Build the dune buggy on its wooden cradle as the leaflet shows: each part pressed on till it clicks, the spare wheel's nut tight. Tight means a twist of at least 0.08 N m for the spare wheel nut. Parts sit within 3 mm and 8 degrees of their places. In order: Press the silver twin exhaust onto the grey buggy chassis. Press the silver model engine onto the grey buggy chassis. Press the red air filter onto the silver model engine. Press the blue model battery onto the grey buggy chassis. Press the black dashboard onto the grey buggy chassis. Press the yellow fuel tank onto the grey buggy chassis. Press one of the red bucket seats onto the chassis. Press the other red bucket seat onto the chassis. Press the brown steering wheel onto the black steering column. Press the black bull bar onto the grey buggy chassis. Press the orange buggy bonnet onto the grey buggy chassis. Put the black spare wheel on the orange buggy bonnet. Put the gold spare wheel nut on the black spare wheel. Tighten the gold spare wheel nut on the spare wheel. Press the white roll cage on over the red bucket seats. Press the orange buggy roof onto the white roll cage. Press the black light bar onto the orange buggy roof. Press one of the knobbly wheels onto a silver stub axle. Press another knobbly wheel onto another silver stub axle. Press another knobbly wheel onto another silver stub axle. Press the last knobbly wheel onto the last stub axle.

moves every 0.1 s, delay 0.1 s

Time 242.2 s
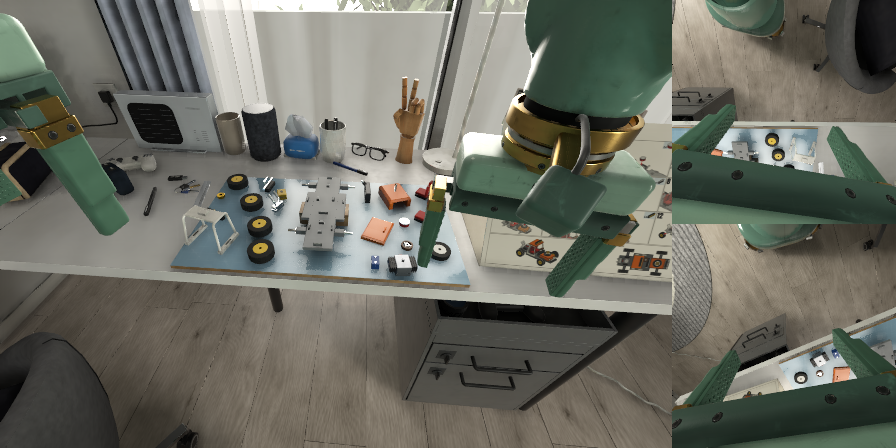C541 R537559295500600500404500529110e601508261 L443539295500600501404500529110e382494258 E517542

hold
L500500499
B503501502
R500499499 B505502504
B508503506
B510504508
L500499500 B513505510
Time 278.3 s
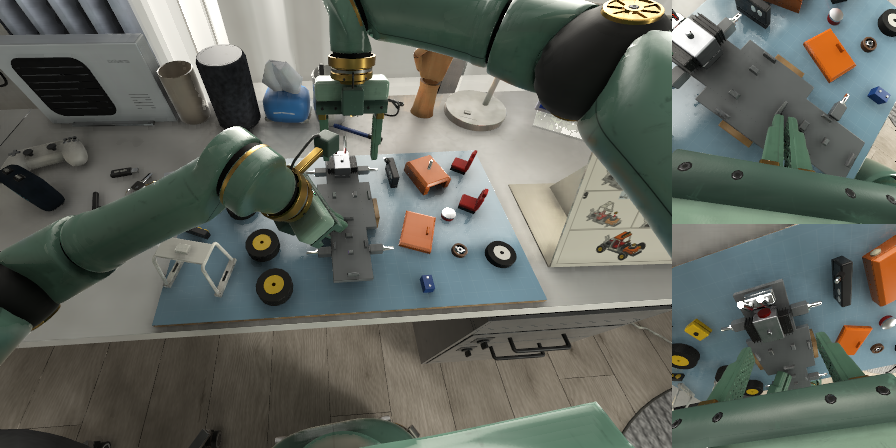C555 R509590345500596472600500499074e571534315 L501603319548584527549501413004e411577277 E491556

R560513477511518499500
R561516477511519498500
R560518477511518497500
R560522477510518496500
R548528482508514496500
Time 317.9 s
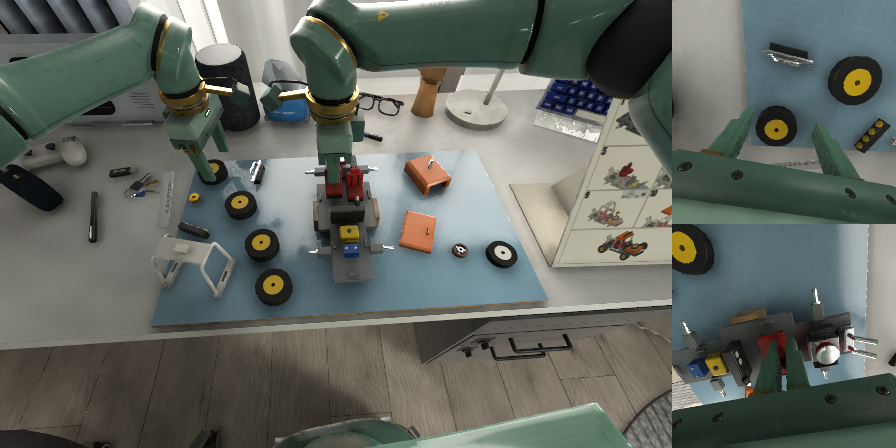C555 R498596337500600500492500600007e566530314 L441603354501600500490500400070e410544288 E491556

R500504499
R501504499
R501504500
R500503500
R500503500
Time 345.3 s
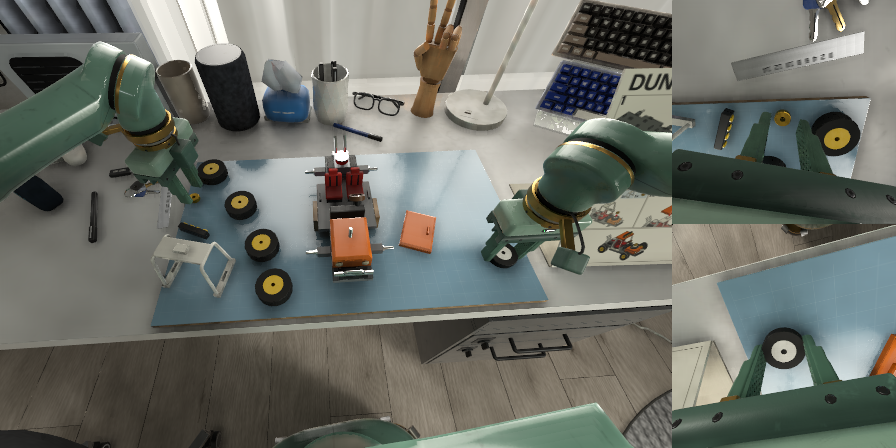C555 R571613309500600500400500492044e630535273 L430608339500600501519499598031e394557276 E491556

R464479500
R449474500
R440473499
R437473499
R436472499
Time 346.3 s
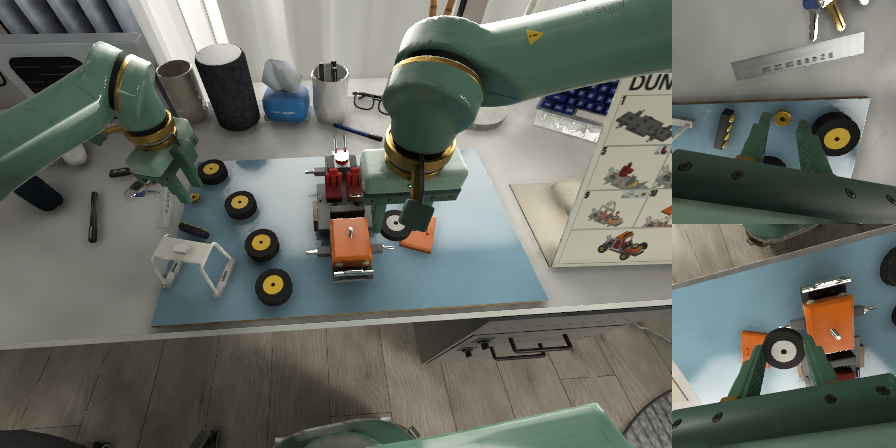C555 R515587308501600500400501492044e583519310 L430608339500600501519499598031e394557276 E491556

R475508500
R490511500
hold
L500499499
hold
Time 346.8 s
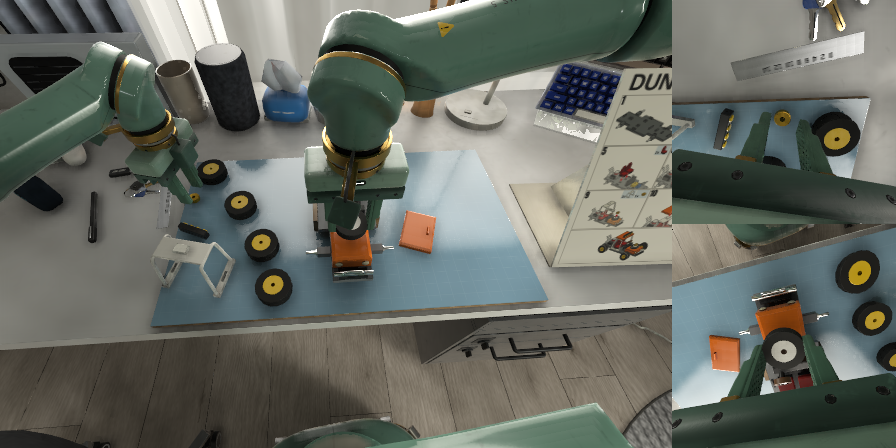C555 R505589307500600500400500492044e576521312 L430608339500600501519499598031e394557276 E491556

hold
R500502500
R501504499
R501504499
R500504500
R500504500
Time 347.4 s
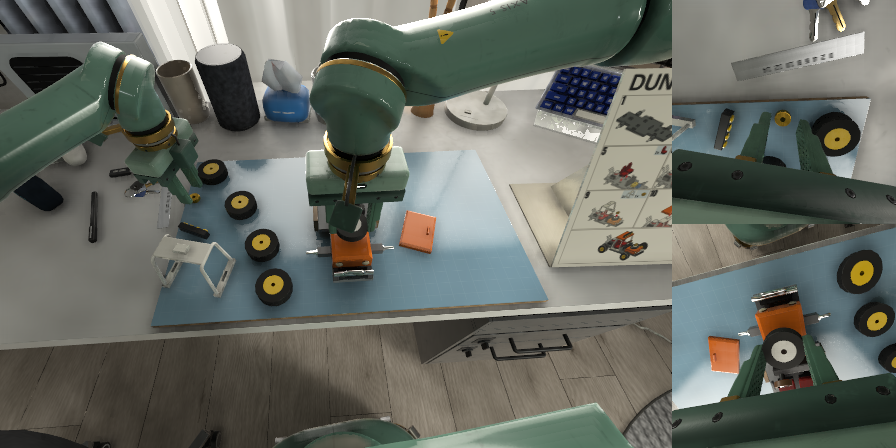C555 R505591307500600500400500492044e576522312 L430608339500600501519499598031e394557276 E491556

R500504499
R500504499
R500505500
R500505500
R500505499
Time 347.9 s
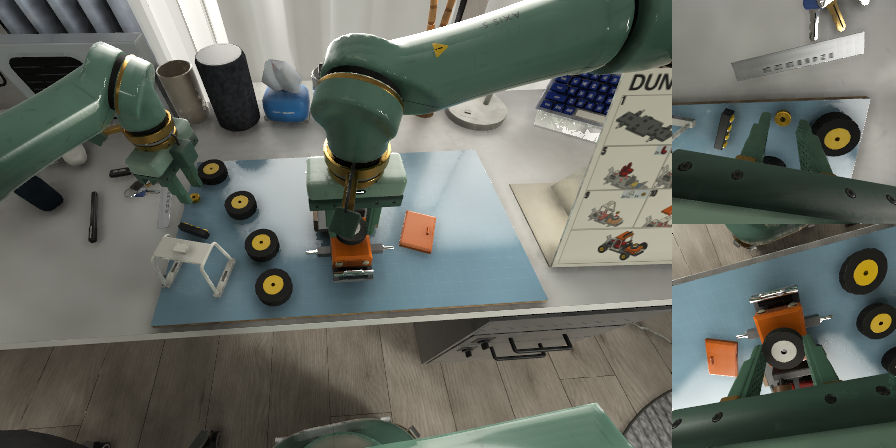C555 R505593308500600500400500492044e576523312 L430608339500600501519499598031e394557276 E491556

R500505499
R501504499
R501503499
R500502500
R500502500
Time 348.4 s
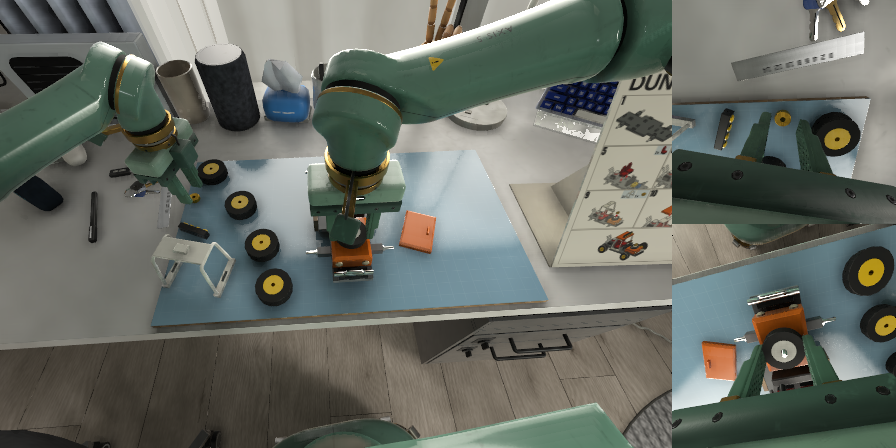C555 R505596307500600500400500492044e576525312 L430608339500600501519499598031e394557276 E491556

hold
R500500499
hold
hold
R500500499500500500522
hold
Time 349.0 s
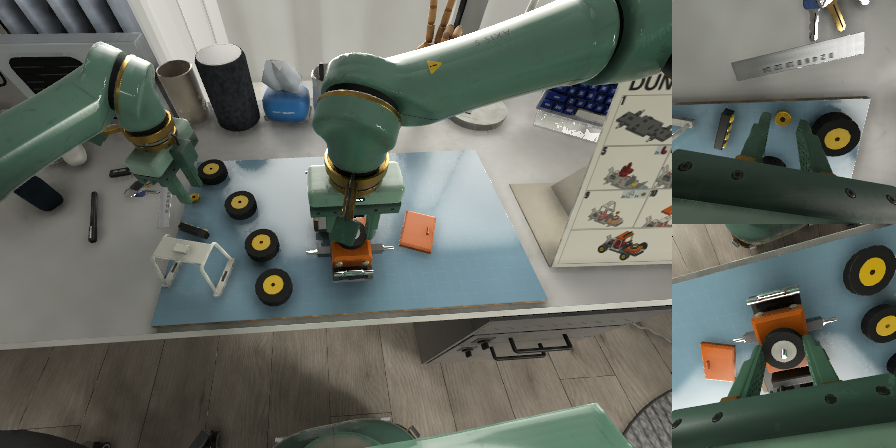C555 R505596307500600500400500492064e576525313 L430608339500600501519499598031e394557276 E491556

hold
hold
R501493500 L500504499
R504480501500501500500 L500512499
R517471504500504500500 L500514499
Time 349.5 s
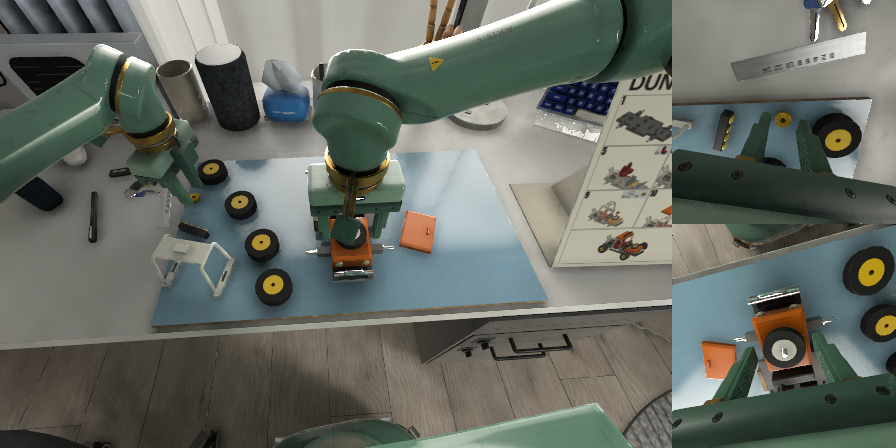C555 R506593308500600500400500493066e577523312 L430610339500600501519499598031e395558276 E491556

R538470509500508500503 L500507499
R555477514500511500500 L501501499500499500480
R563487517500513500500
R565498517499514499500 L500500499500500500500
R565507517499514499500 L500500500
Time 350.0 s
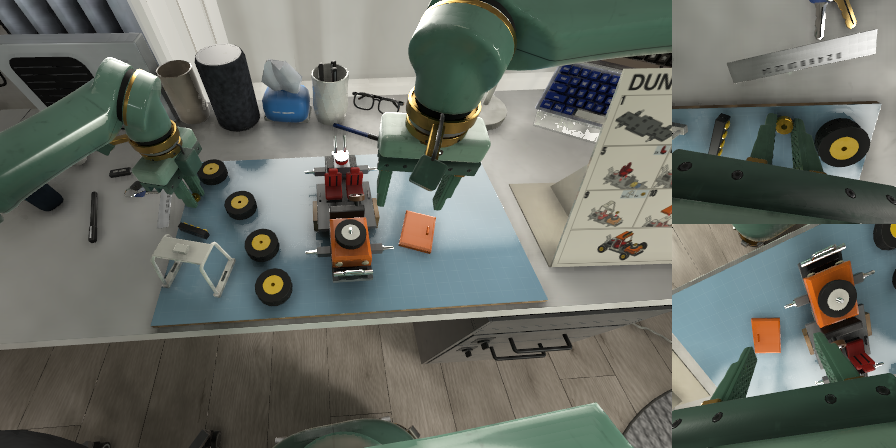C555 R532584315499600500401499512069e603519300 L430612339500600501518499598018e395560275 E491556

R559520515500513499500
R549537512500511499500
R534547509500507499500 L507493496500499500490
R517549504500504499500 L521480491500498500500
R506538500 L536472485500497500500
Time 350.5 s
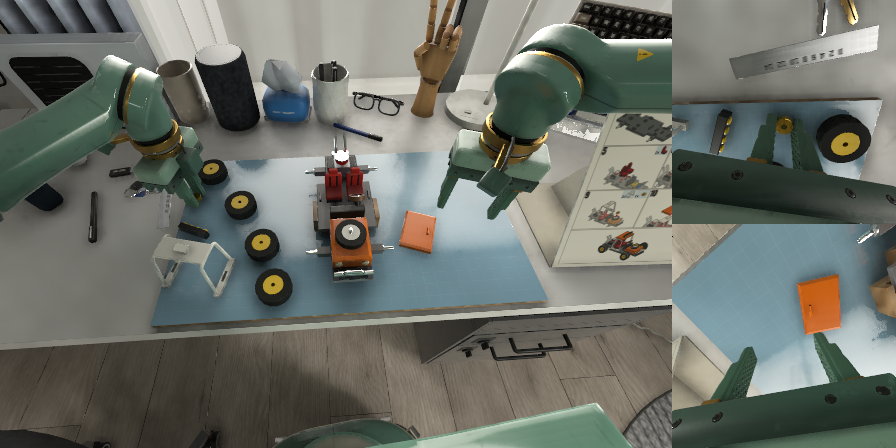C556 R554602322499600499404499529069e617530290 L434609337500600501517499599018e395558276 E491556

R502519499 L549473479500495500500e511486512
R500505500 L557477475499494500500
L559479474499494500500
L560480475499494500500e528490519
R500500499 L560481475500494500500e532489520
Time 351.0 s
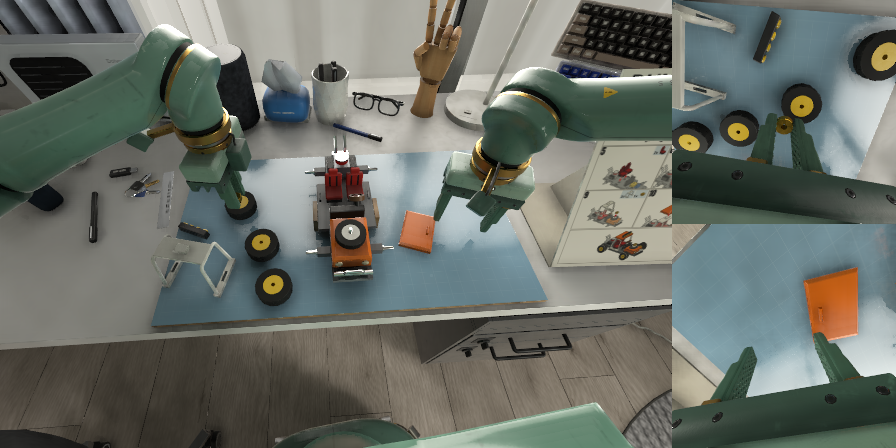C555 R554607322500600500404500529069e617532291 L463597326500600501507499600018e405553284 E491556

L561480474500494500500
L560481474499494499500e540488518
L560482475499494499500e544487516
L560485475500495500500
L552491478500495500500
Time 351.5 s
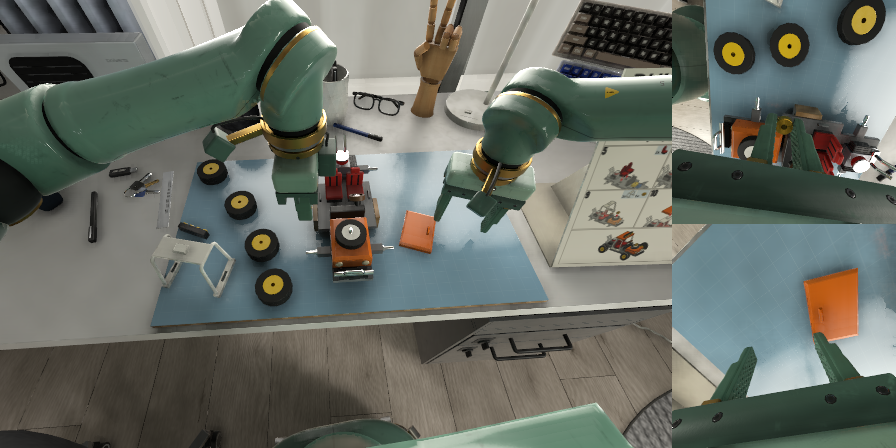C555 R554607321500600500404500529069e617532291 L495588313499600500496500600018e427547293 E491556

L537501484500496499500e531499504
L521506490e516500501
L509504496
hold
hold
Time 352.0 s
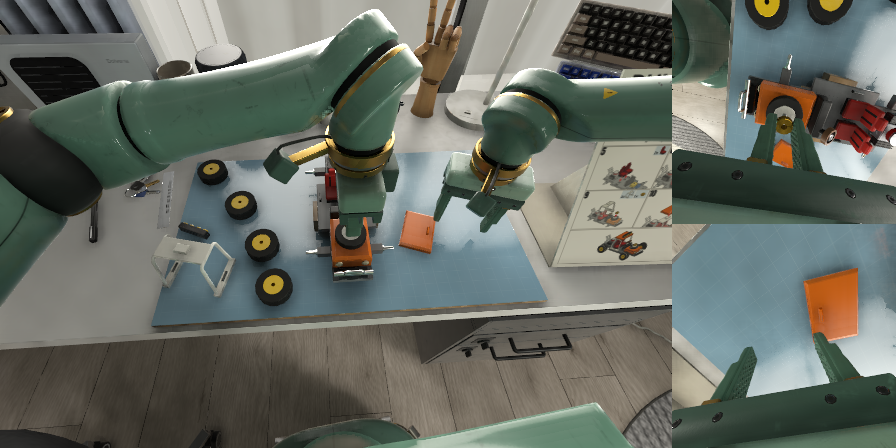C555 R554607322500600500404500529069e617532291 L505589309500600500492500600018e436547294 E491556

hold
hold
hold
L499500499
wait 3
L500500500
L500503500
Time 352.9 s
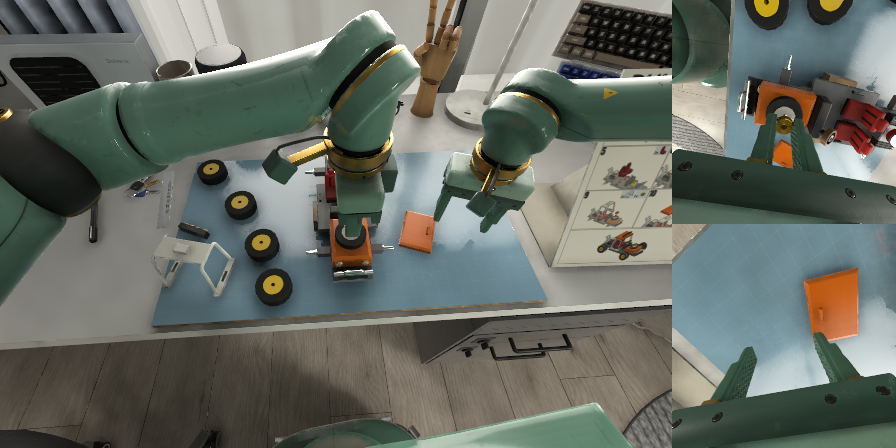C555 R554607322500600500404500529069e617532291 L505589309500600500493500600018e435547294 E491556

L500504500
L500504499
L500503499
L500503499
L500503500
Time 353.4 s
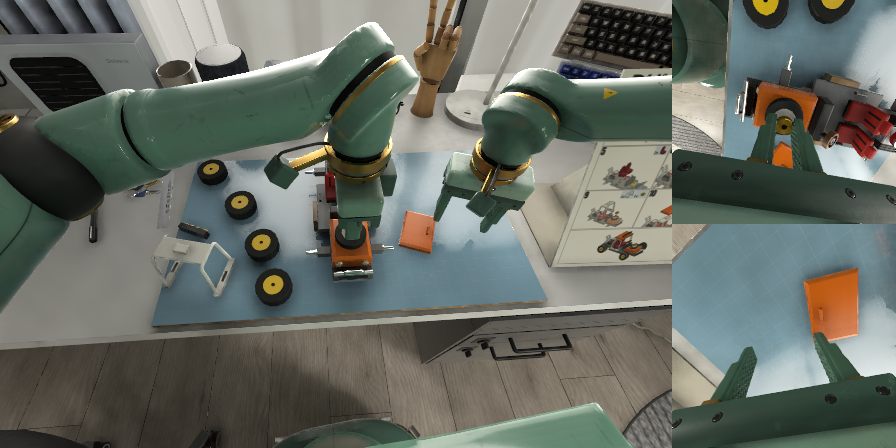C555 R554607322500600500404500529069e617532291 L505591309500600500493500600018e435548294 E491556

L500503500
hold
hold
L500500500500523500500
L500500500500546501500
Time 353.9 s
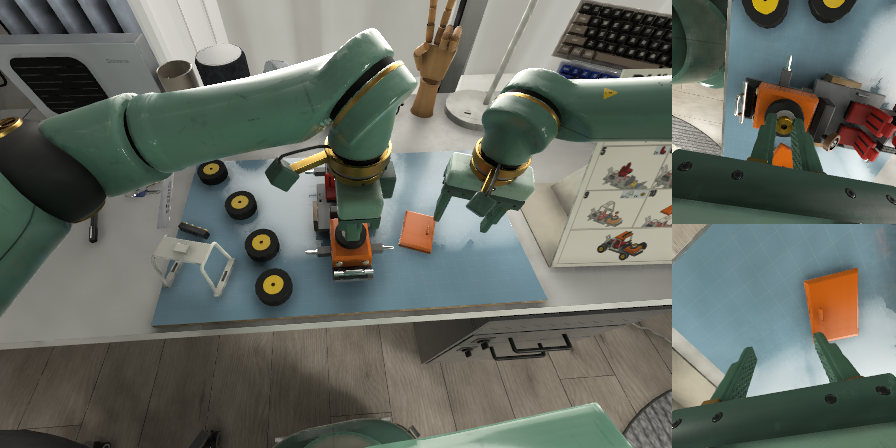C555 R554607322500600500404500529069e617532291 L505592309500600500504500600018e435548294 E491556

L500500500501556501500
L500500500500557500500
L500500500500558500500
L500500500500557500500
L500500500500556500500
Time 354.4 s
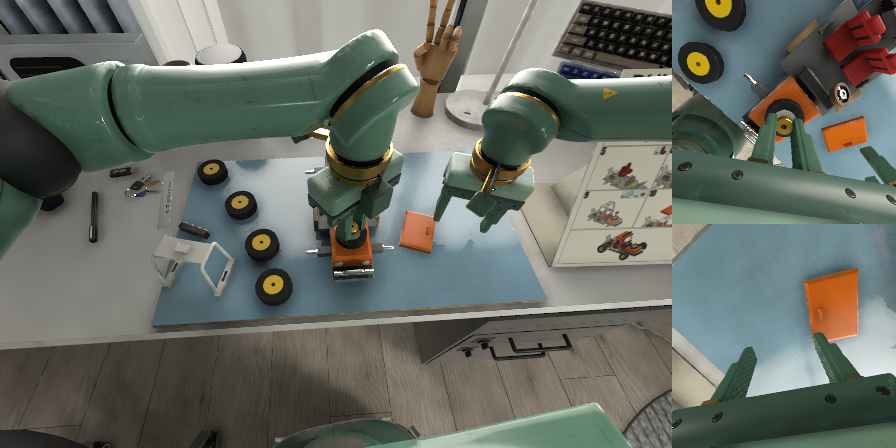C555 R554607322500600500404500529069e617532291 L505592309499600500588501547017e435539295 E491556

L500500500500556500500
L499500500500557500500e499490500
L500500500500557500500
L500500500500557500500
L500500500500556500500
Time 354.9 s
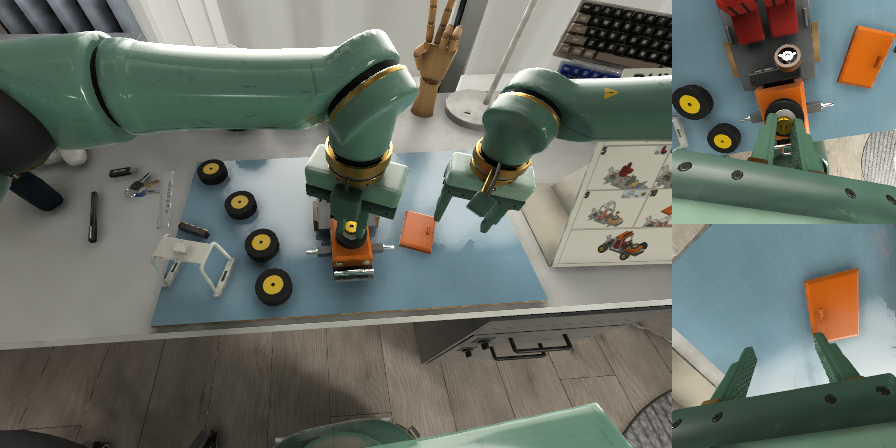C555 R554607322500600500404500529069e617532291 L505592309499600501585501448017e435532294 E491556

L500500500500556500500
L500500500500557500500
L500500500500558500500
L500500500500557500500
L500500500500557500500
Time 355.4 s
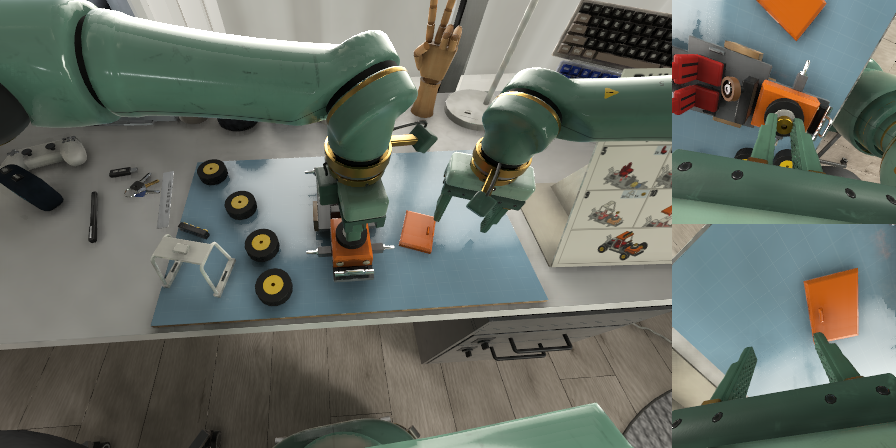C555 R554607322500600500404500529069e617532291 L505592309500600501498501400017e436526294 E491556

L500500500500557500500
L500500499500557501500e502495499
L500500499500557501500
L500500499499557500500
L500500499499557500500
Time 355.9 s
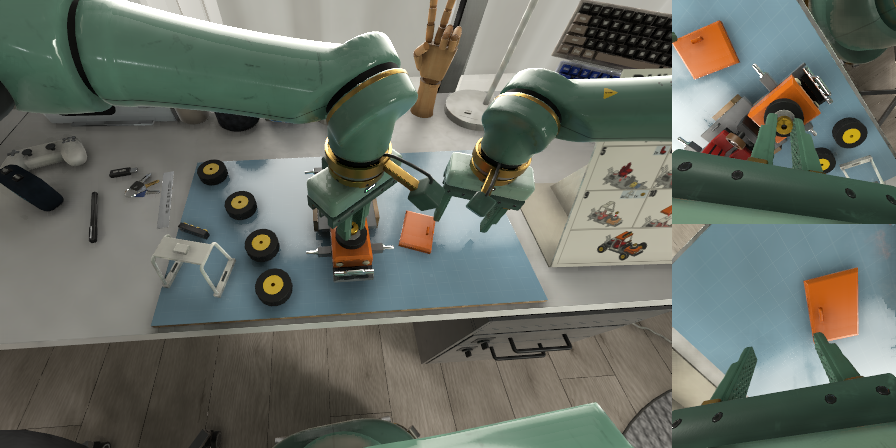C555 R554607322500600500404500529069e617532291 L505592309499600501418500443017e436523293 E491556

L500500499499556501500
L500500499500553501500
L500500499500534500500
L500500499500513500515
L500500499500502500510
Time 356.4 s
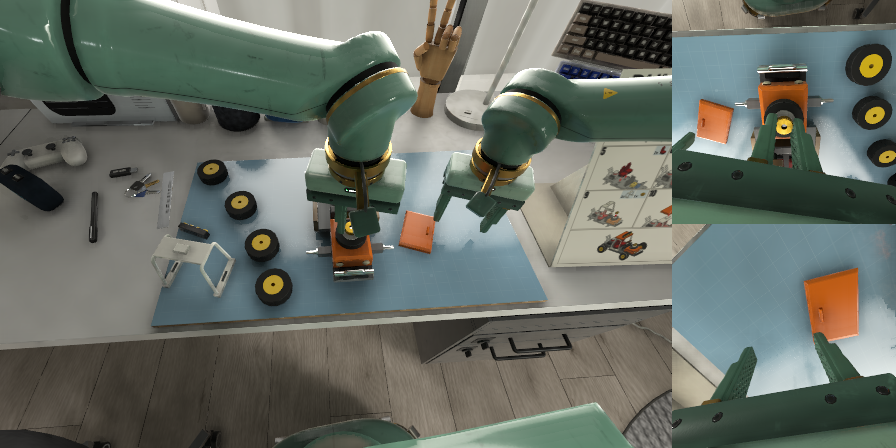C555 R554607322500600500404500529069e617532291 L506592309500600501402499521023e438520293 E491556

hold
hold
L499499500500496500500
L499499500500475500500
L500499499500453500500
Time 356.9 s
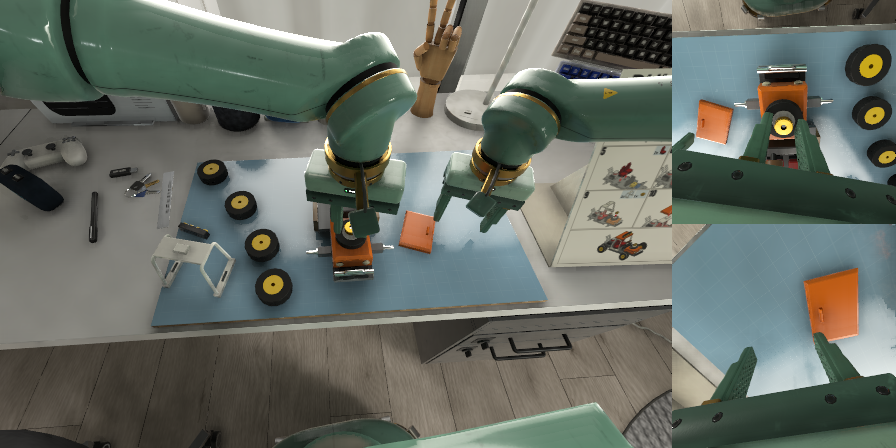C555 R554607322500600500404500529069e617532291 L505592309500600501400500506027e437520293 E491556

L500500499500443500500
L500500500500440500500
L500499500500440499500e496511502
L500499499501440500500
L500500499500440500500
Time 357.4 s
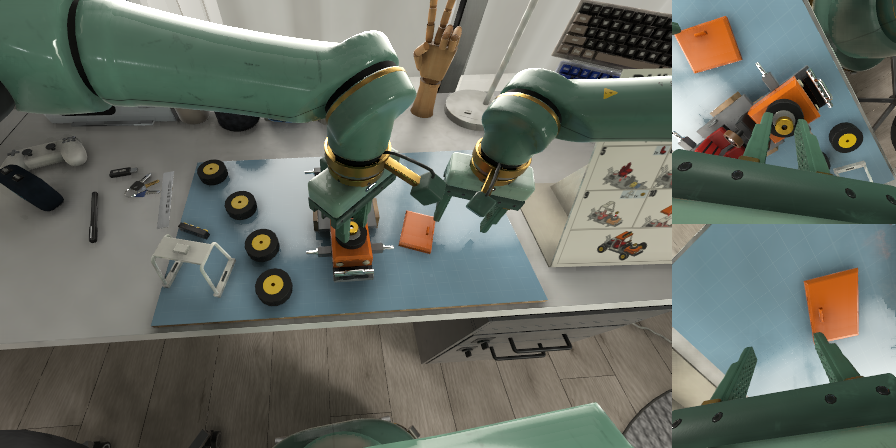C555 R554607322500600500404500529069e617532291 L505592309500600501447501415027e436524293 E491556

L501500499500440500500
L500500500500440500500
L500499499500441500500
L500499499500440500500e498514502
L500499500501439500500
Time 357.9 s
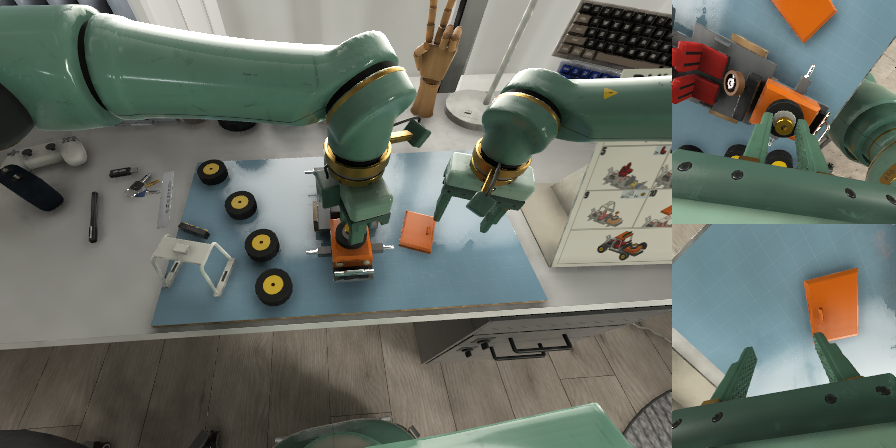C555 R554607322500600500404500529069e617532291 L506592309500600500552500414027e435529294 E491556

L499500500500440500500
L499500499500441500500
L500500499500441500500
L500500500500440500500
L500499500500440500500
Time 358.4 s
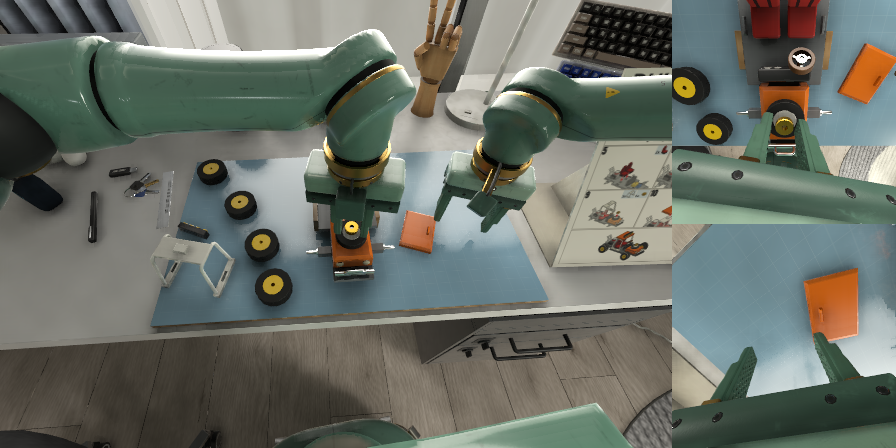C555 R554607321500600500404500529069e617532291 L505592309500600501600500507027e434536294 E491556

L500500499500440500500
L500500499500440500500e503517500
L500500499500440500500
L500500499500439500500
L500500499500440500500
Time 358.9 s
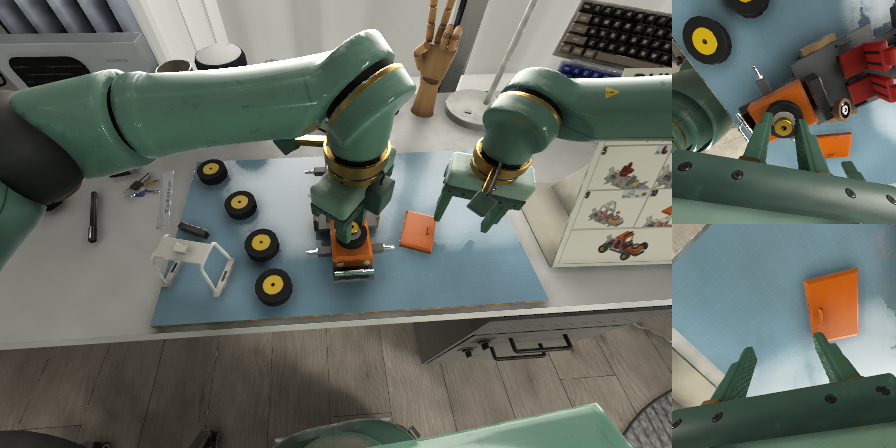C555 R554607321500600500404500529069e617532291 L505592309500600501539499592027e434544294 E491556

L500499500500440500500
L500499500499445500500
L500500499499465500500
L500500499500486500500
hold
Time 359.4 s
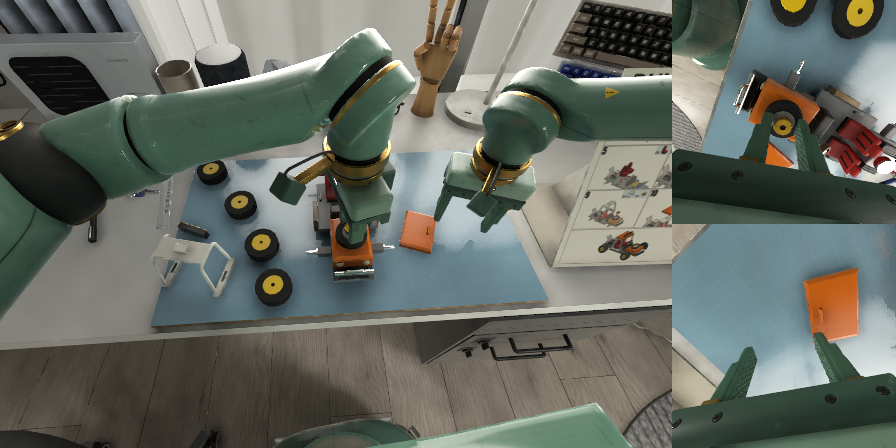C555 R554607321500600500404500529069e617532291 L505592309500600500466500594027e435549294 E491556

hold
L500500499500501500489
hold
hold
L500499500
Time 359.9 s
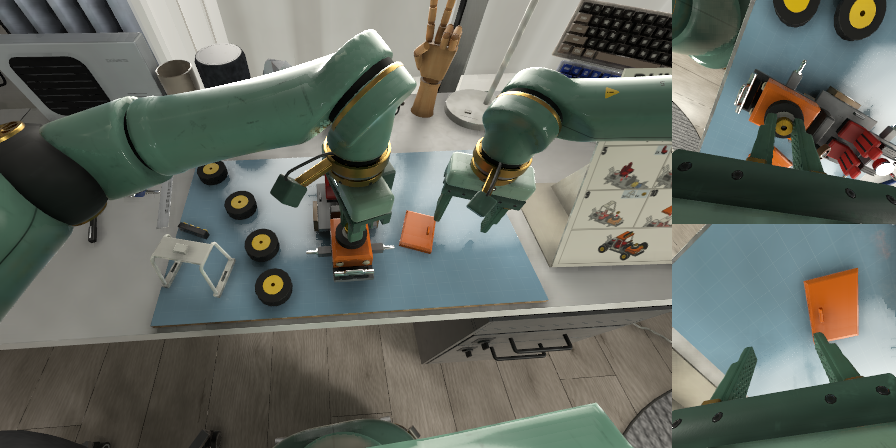C555 R554607321500600500404500529069e617532291 L505592309500600501465500594019e435550294 E491556

L500499500500504500500
L500499500500524500500
L501499500500546500500e499489501
L501499500501558500500
L500499500501560500500
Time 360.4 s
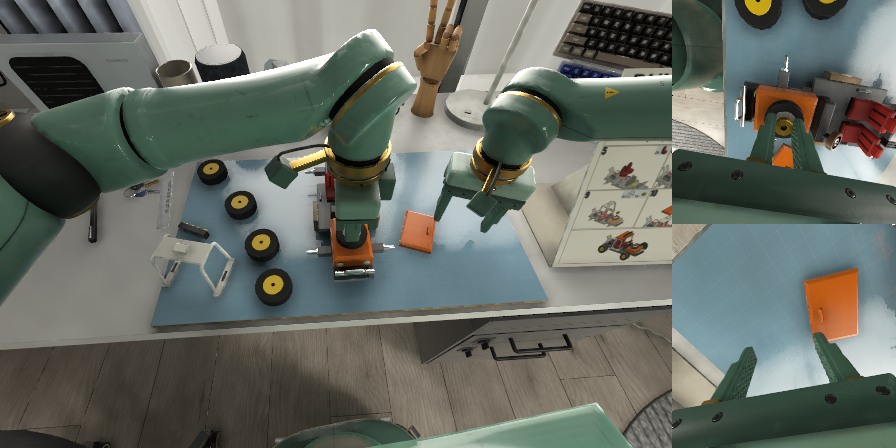C555 R554607322500600500404500529069e617532291 L505592309500600501521499598019e435546294 E491556

L500499500500560500500
L500499499500560500500
L500499499501560500500
L500499499501560500500
L500499499500560500500e501488500
